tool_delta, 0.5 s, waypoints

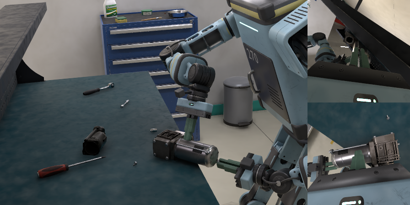R 80 612 1331, -26 90 -35, -82 -2 57, 0. L 187 697 1295, -81 -1 59, -55 36 -75, 7. Base. Camera 697, -2 34 94, 100 5 0

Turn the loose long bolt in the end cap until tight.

R495500510500499500500 L501498500501499429515 B500500500
